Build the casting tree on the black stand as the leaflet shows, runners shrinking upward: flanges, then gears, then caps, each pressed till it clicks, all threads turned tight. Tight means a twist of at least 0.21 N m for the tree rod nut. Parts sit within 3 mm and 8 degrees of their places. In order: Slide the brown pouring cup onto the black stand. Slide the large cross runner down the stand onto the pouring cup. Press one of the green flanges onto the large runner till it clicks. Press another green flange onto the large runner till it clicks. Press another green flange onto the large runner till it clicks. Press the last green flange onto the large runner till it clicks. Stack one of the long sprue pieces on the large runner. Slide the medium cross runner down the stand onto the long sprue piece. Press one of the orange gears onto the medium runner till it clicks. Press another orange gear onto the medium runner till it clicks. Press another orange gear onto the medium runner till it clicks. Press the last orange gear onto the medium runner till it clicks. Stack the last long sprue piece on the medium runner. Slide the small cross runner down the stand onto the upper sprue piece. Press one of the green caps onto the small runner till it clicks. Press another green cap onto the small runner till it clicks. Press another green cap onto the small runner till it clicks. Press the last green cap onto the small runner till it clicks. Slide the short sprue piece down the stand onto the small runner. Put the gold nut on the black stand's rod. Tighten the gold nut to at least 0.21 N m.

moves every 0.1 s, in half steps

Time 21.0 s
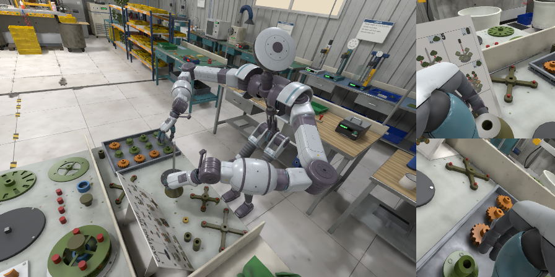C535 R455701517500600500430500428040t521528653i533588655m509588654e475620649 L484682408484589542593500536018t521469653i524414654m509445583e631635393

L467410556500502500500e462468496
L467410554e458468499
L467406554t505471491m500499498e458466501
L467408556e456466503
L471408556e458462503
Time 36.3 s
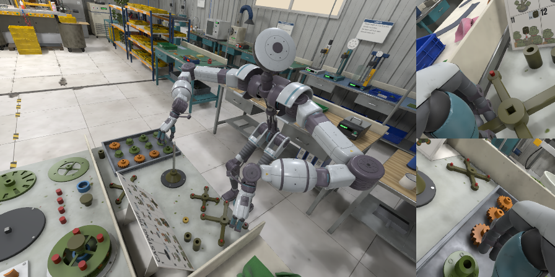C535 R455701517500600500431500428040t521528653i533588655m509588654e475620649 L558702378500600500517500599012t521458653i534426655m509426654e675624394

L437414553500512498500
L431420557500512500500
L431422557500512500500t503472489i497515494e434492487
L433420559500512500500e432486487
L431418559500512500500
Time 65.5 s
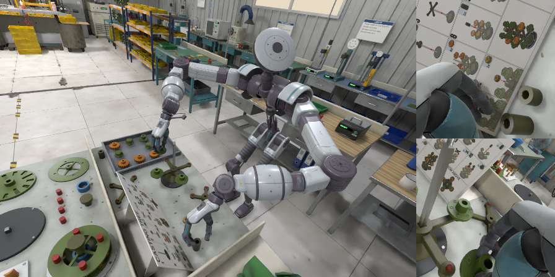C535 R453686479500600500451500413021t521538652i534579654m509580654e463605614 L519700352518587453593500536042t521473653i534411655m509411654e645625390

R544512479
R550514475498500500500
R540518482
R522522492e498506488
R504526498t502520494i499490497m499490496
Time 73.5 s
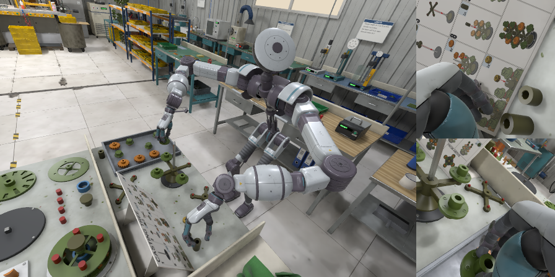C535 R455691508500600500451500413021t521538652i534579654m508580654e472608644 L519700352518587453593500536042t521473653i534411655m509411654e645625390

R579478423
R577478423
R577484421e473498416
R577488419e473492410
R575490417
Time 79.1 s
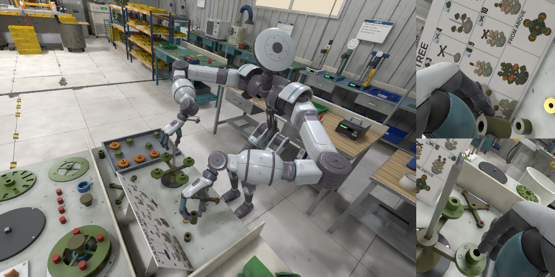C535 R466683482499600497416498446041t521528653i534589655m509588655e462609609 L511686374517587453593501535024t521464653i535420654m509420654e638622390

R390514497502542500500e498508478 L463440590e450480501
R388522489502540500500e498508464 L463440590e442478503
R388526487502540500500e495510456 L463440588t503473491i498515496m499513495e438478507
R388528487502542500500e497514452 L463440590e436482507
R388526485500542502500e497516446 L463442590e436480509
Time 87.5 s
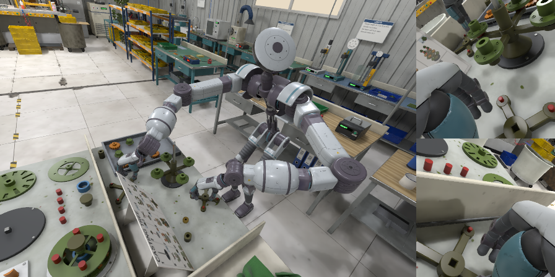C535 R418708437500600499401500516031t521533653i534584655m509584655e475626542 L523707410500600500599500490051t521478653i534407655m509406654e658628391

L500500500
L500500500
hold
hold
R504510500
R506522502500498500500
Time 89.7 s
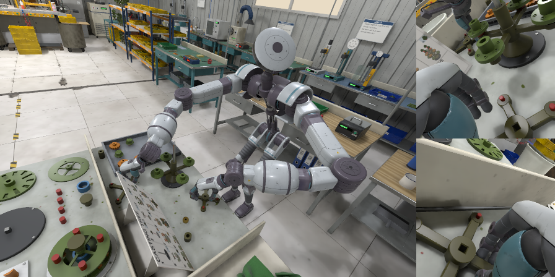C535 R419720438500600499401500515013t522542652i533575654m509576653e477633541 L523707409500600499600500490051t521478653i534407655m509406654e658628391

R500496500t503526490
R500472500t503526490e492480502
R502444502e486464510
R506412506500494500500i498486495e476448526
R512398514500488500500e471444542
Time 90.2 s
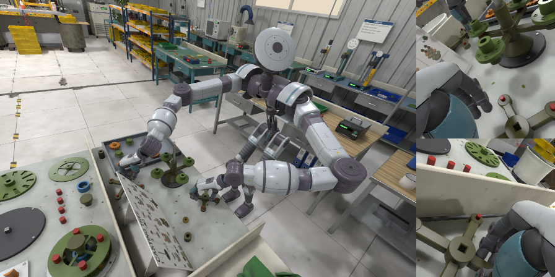C535 R420708438500600500401500513012t522543652i534575654m509575653e475627543 L523707409500600499600500490051t521478653i534407655m509406654e658628391

R518390520500482500500e467440556
R524392526500478500500e467440564
R528394528500476498500e469440568
R530396530502474498500e473442568
R530396530502474498500e479444566
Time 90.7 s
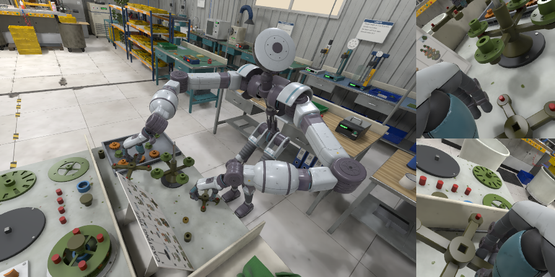C535 R426681444499600500400499493012t522543652i534575654m509575654e467612559 L523707410500600500599500490051t521478653i534407655m509406654e658628391

R532394532500474498500e483446566
R536396538500472498500e485446570
R543408543500470498500e485456578
R551418551502468498500e487462584
R557424557502468498500e491464586 Le498498500
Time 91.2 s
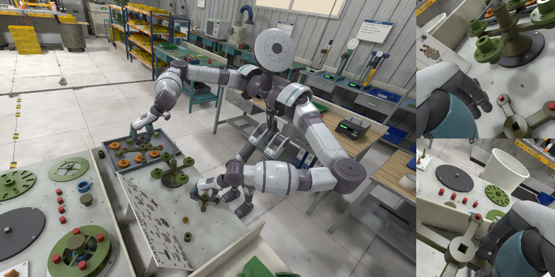C535 R437658455499600500405499469012t522543652i534575654m509575654e463600577 L523707410500600500599500490051t521478653i534407655m509406654e658629391

R567428557500466498500e495468588
R577438555500466498500e499470578
R589454543502470498500e501478558
R592458525500474498500e500480538
R586474509500480496500e500488516 Le500504498
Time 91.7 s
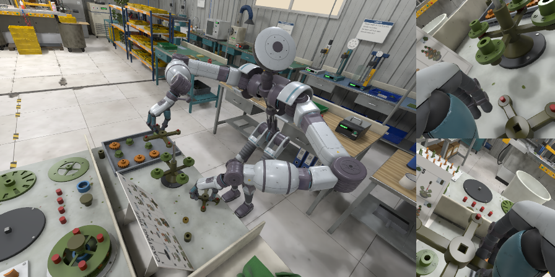C535 R457645465499600499416498446012t522543652i534575654m509575654e462592594 L523707410500600499600500490051t521478653i534407655m509406654e658627391

R568488501502486496500
R538484496500492498500 L496490496500500500500
hold
hold
hold
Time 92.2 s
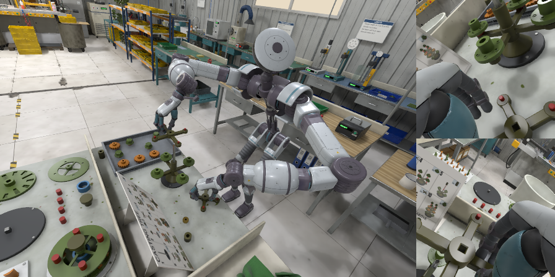C535 R464643465500600500419500442012t522543652i534575654m509575654e462592595 L523707410500600500599500490051t521478653i534407655m509406654e657628391

hold
R518510492498500498500
R530522488496500496500
R530532488496498498500
R516532492496500498500
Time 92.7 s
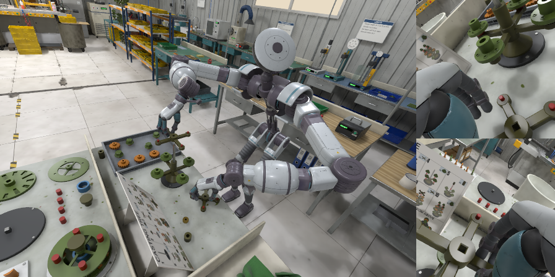C535 R469648463501600498419499441012t522543652i534575654m509575654e462594593 L523707409500600500599500490051t521478653i534407655m509406654e657628391

R508532496
R504528500498500500500e500508498
R500524500
R500524500
R500526500
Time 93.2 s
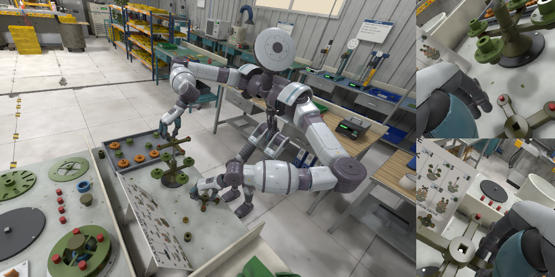C535 R469655463501600497419499441012t522543652i534575654m509575654e462598593 L523707409500600500599500490051t521478653i534407655m509406654e657627391

R500522500
R500514500
hold
hold
R500526500
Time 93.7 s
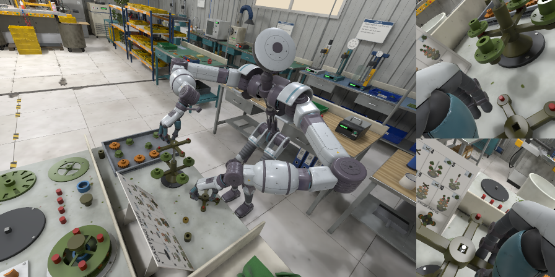C535 R469657463501600497419499441012t522543652i534575654m509575654e462599593 L523707409500600500599500490051t521478653i534407655m509406654e657627391

R500556500
R498584502e498538500
R498588500e500538496
R500588500e500540496
R500580502e502540494
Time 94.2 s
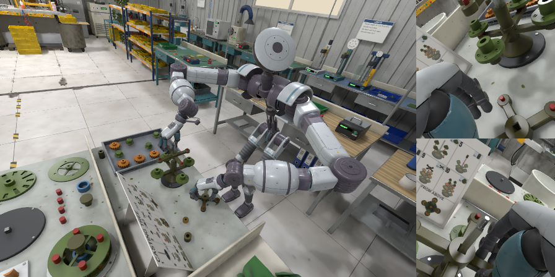C535 R469678463501600497419499441012t522542652i534574654m509575654e461608592 L523707409500600500599500490051t521478653i534407655m509406654e657627391

R500564502
R500540500
R500522500
hold
hold
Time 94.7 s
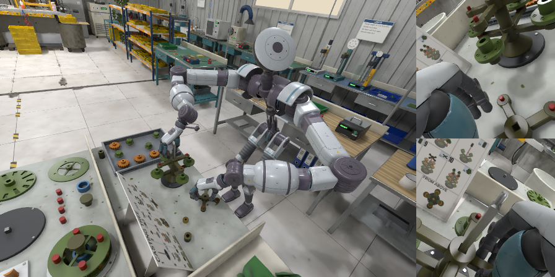C535 R470685463501600496419499441012t522542652i534575654m509575654e462613592 L523707410500600500599500490051t521478653i534407655m509406654e657627391

hold
Rt502520493i498490497m499490496
R500500502t500507498i499497499m500496499
Rt500499500i500501500m500501500
hold
Ri500501500m500501500
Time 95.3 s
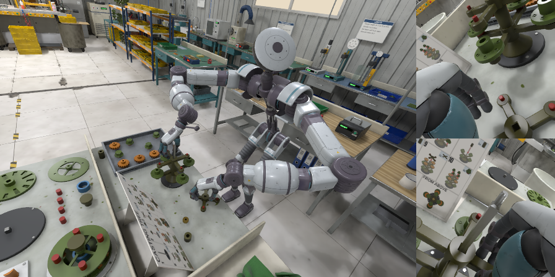C535 R470685463501600496419499441016t522540652i534576654m509576654e462613592 L523707409500600500599500490051t521478653i534407655m509406654e657627391

R498498500t500499500m500501500
R496476506t500497500i500503500m500503500
R490454514t500492500i500507500m500507500
R472448534500498500500t500491500i500508500m500508500e499468546
R455466555502494500500e501474568
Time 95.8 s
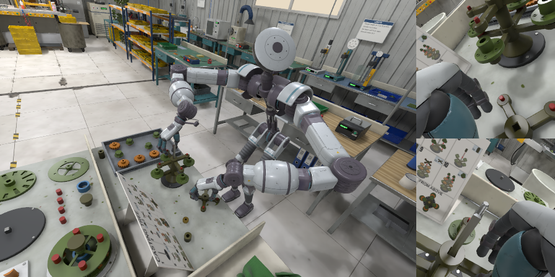C535 R467678466501600496419499441028t522534653i534582654m509583654e461610596 L523707409500600500599500490051t521478653i534407655m509406654e657627391

R439496571502492500500m500502500e505490584
R433520575502490500500e509506586
R433540575502486500500e511510586
R435550571502484502500e513512580
R441556569502486502500
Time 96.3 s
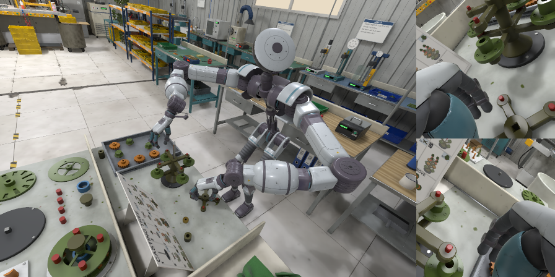C535 R451683484501600499426500433034t522530652i534585654m509585654e463610617 L523707410500600500599500490051t521478653i534407655m509406654e657628391

R445558569502490502500
R447564571
R449562569500496500500e517518554
R459552557e515512544
R469538542e510506530
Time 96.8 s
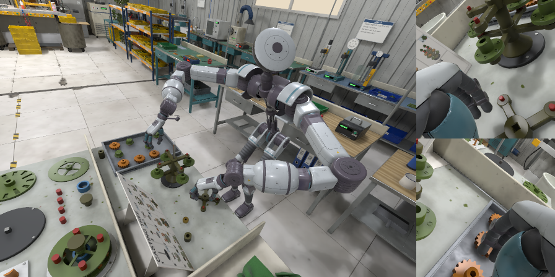C535 R439698500500600500430500429034t522530652i534585654m509585654e467615631 L523707410500600500599500490051t521478653i534407655m509406654e657627391

R482522522e506506518
R494508508
hold
hold
R500500500
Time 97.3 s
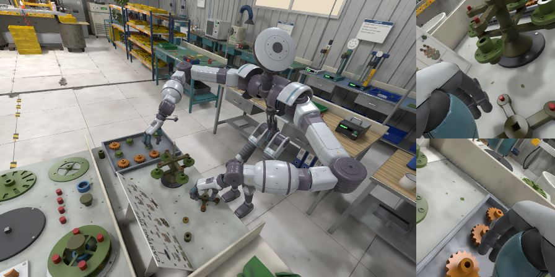C535 R437701503500600500430500429034t522530652i534585654m509585654e468615633 L523707409500600500599500490051t521478653i534407655m509406654e657627391

R504504490498498502500t500502500i500497500m500498500
R510514472496498504500i500499500m500499500
R514528468496500504500t501511498i499495499m500495499
R508544480t500500501i500499500m500499500
R502550494t500503500i499498500m500498500
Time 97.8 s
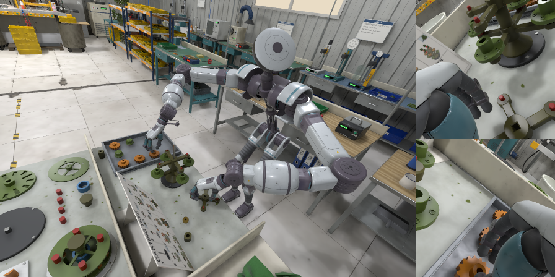C535 R438705498498600498430497429024t522537652i533582654m509581654e467619629 L523707409500600500599500490051t521478653i534407655m509406654e657627391

R498544502t500511498i499494499m499494499e500516494
R500528502t499500500i500501500m500500501e500508496
Rt499496501m500502501
Rt499492502i501504501m501505501
Rt500493502i500501501
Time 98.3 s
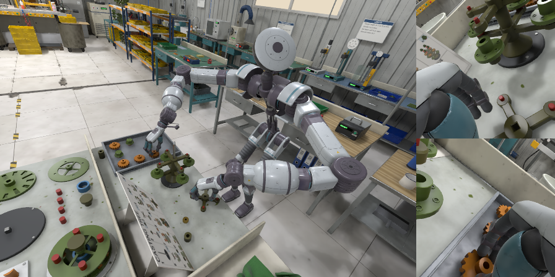C535 R438711499498600497430497429026t521536653i534583654m509582654e467621628 L523707409500600500599500490051t521478653i534407655m509406654e657627391

Rt500494501
Rt500495501
Rt500495501
hold
R500506500m500499500
Rt500498500i501501500
Rt500499500
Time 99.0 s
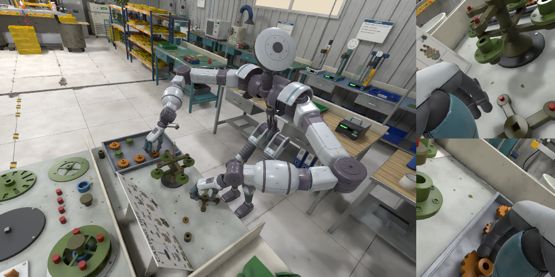C535 R438711498498600497430497429031t521531654i533582655m509583654e467621628 L523707410500600500599500490051t521478653i534407655m509406654e657627391

hold
Rt500500499m499500500
hold
Rt500501500i500501500
hold
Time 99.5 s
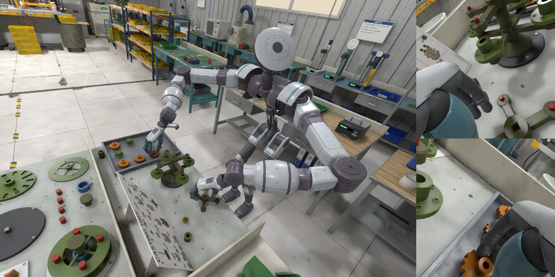C535 R438711499498600497430497429031t521531653i534583655m509583654e467621628 L523707410500600500599500490051t521478653i534407655m509406654e657627391

Rt500502500i500497500m500498500
R500502500t500505500i500493500m500494500
R500500500t500509500i500490500m501491500
Rt500512500i499494500m501494500
R500502500t500507500i499499500m500495500
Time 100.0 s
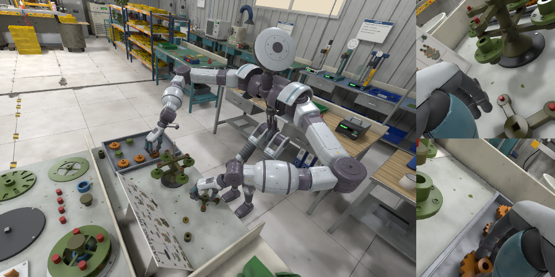C535 R438711498498600497430497429019t521537654i534576655m509576655e467621628 L523707409500600500599500490051t521478653i534407655m509406654e657627391

Rt501506498i499496499m499497499
Rt502516494i499490496m499492496
Rt503526490i498484494m499487493
R500492498t503530489i497483494m499486493
R500462498t503530489m499486494
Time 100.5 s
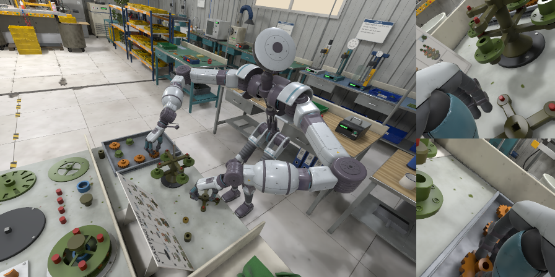C535 R438711499498600498430497429015t522539653i534575654m509574653e467621628 L523707409500600500599500490051t521478653i534407655m509406654e657627391

R502430488
R506408466e492462484
R509408440e483458454
R509412418e479460430
R513424408e481470422
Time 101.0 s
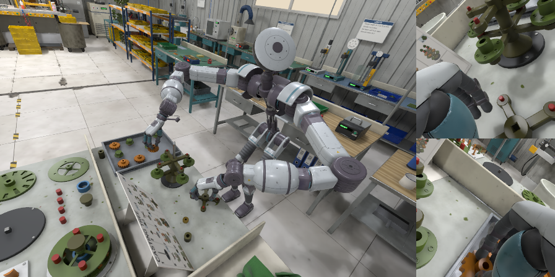C535 R440691488498600497430497429015t522539653i534575655m508574654e465613622 L523707410500600500599500490051t521478653i534407655m509406654e657627391

R515428402e483474414
R521430402e485472410
R529434404e489474410
R537434404e493472410
R545438405e497472412
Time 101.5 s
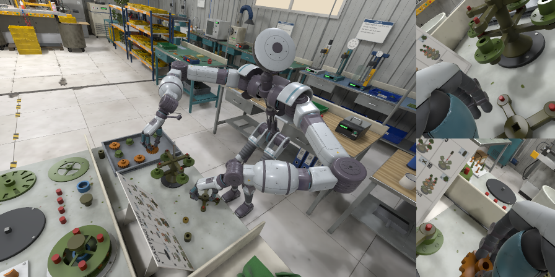C535 R444675466498600498430497429015t522539653i534575655m508574654e461606599 L523707410500600500599500490051t521478653i534407655m509406654e657627391

R553448407500500502500e501476408
R559446407t502529489m500487494e505476410
R565452409e509474408
R571460415e513474406
R579468425e515478416
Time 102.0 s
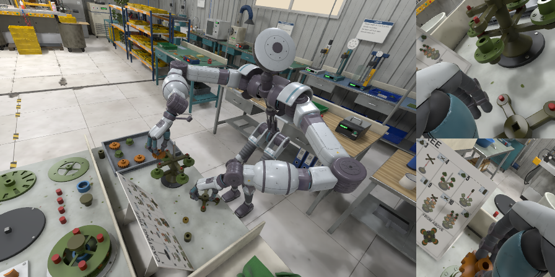C535 R460661441498600498430497429015t522539653i534575655m509574654e463600576 L523707409500600500599500490051t521478653i534407655m509406654e657628391

R589494453e511492442
R590520485e506510468
R572538513e500518494
R544532523e498512506
R518520518e498506508
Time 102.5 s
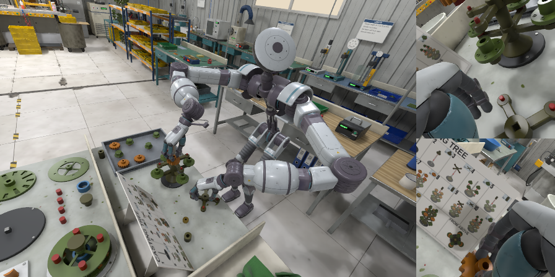C535 R479665437497600497430496429015t522539653i534575655m509574654e464601568 L523707409500600500599500490051t521478653i534407655m509406654e657627391

hold
R500500500
Rt501529489
R502500500
R518506498500500496500
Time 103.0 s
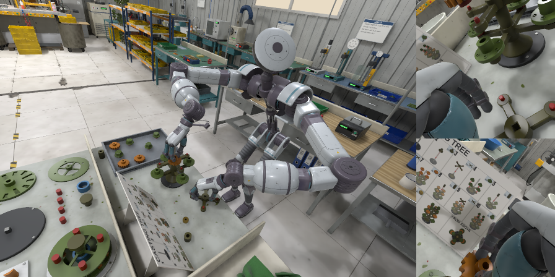C535 R480666438497600497430496429015t522539653i534575655m509574654e464601569 L523707409500600500599500490051t521478653i534407655m509406654e657627391

R540512494498500492500
R548522493498500492500
R538528494498500494500
R522530496
R508528498
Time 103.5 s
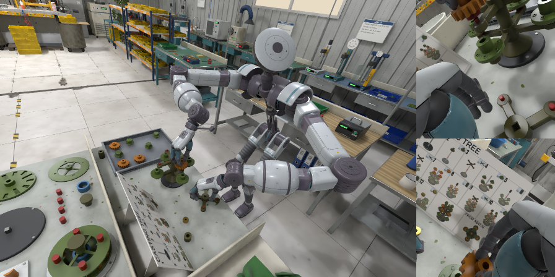C535 R489671437503600496430499429015t522539653i534575655m509574654e465606566 L523707409500600500599500490051t521478653i534407655m509406654e657627391

R500524500e500508500
R500526502e500508500
R500524500e500510500
R500528502e500516500
R500528500e500514500
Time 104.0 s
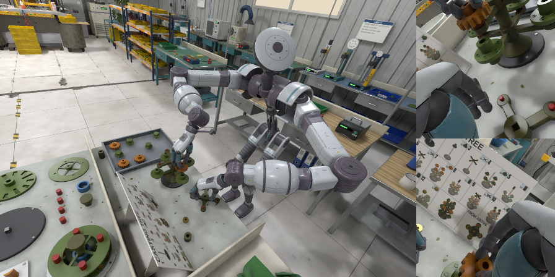C535 R489675437502600495430498429015t522539653i534575655m509574653e465607566 L523707410500600500599500490051t521478653i534407655m509406654e657627391

Rt503529489
R498518502
R498504502
R498492502500500498500
R498480502
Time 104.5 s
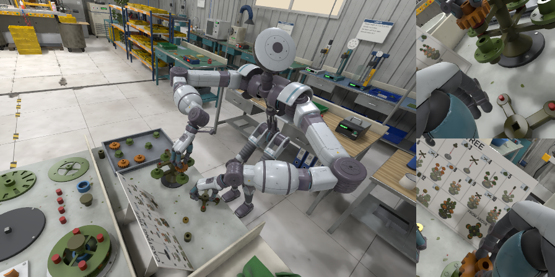C535 R489675437503600496430499428015t522540653i534575655m509574654e465607566 L523707409500600500599500490051t521478653i534407655m509406654e657627391

R498478502
R500486500
hold
hold
R502508498t502525491i498486495m499488494
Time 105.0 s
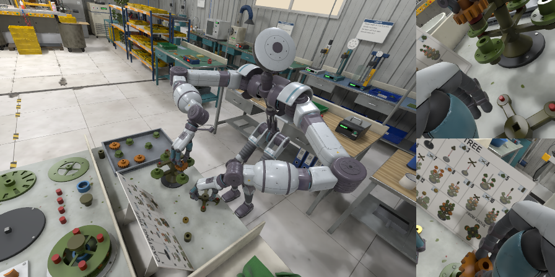C535 R488672437503600496430499429015t522540653i534575655m509574654e465607567 L523707409500600500599500490051t521478653i534407655m509406654e657627391

R502516500t501511497i499494498m500495498e500502498
R502514500t500499500i499500500m500501500
R500498500i499501500
R498470500m500501500
R492448500t500500499i500501500m500501500
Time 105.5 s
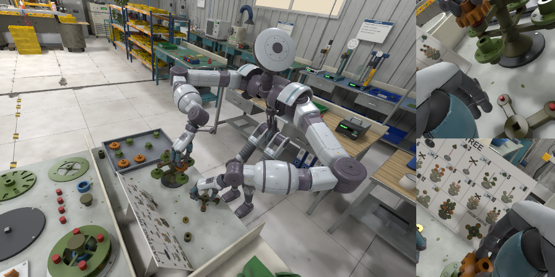C535 R489673437503600496430499429019t522537653i534577655m509576654e465606566 L523707409500600500599500490051t521478653i534407655m509406654e657628391

R464444494t500499500i500502500m500502500e500468506
R430462491t500495500i500507500m500506500
R402486487t500493501i500508500m500508501
R390508489500498500500m500507500e496510516
R388524501500492500500e494514526
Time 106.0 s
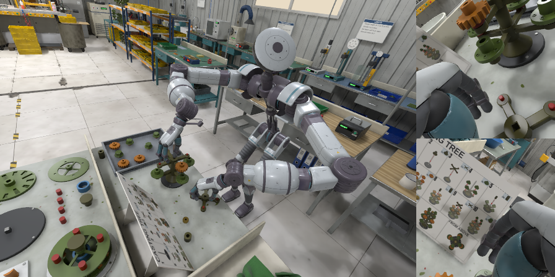C535 R474665435503600496430500428030t522533653i533583655m509583655e464603569 L523707409500600500599500490051t521478653i534407655m509406654e657627391

R394532519500486502500e492518538
R411544543500478502500e489528562
R427554561500470502500e489530576
R437562577500466502500e489532586
R445560581500466502500e493528584
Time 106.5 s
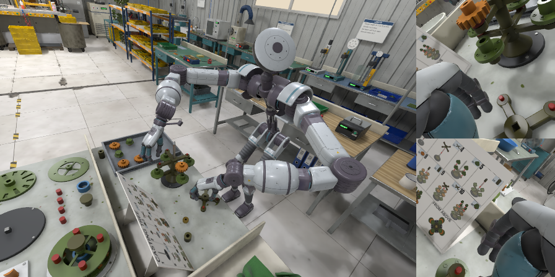C535 R450676445502600498447500415034t522531653i534585655m509585654e462608583 L523707409500600500599500490051t521478653i534407655m509406654e657627391

R447562583500466502500e497530582
R443552581500468502500e501524576
R437552581500474502500e503524568
R435548581500478500500e503526558
R431544579500480500500e505526554
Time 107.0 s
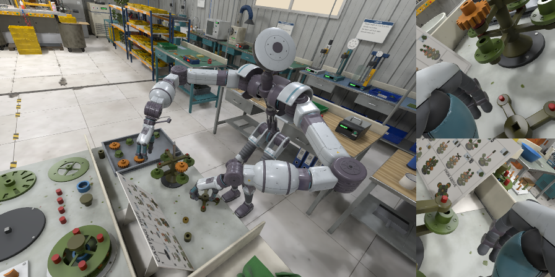C535 R435690466501600499470499405034t522531653i534585655m509585654e462615601 L523707409500600500599500490051t521478653i534407655m509406654e657627391

R427540579502482500500e507526548
R425536577502486502500e506524540
R429534575502488500500e506524534
R439530563500490500500e506522528
R453522547500492500500e504516518
